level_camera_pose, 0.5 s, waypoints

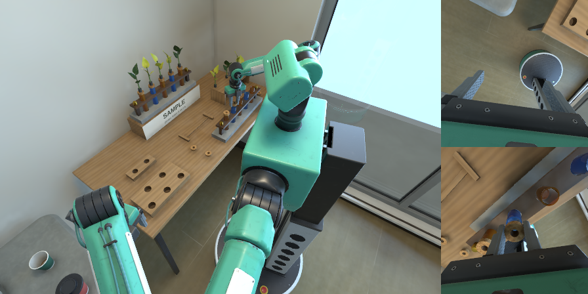R 81 836 1082, -1 100 0, 89 1 45, 32. L -240 630 212, 0 100 0, 35 0 94, 110. Base. Camera 1852, 0 75 66, 100 0 0
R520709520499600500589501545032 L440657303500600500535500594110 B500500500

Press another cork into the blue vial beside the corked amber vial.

R520710521499600500589501545000
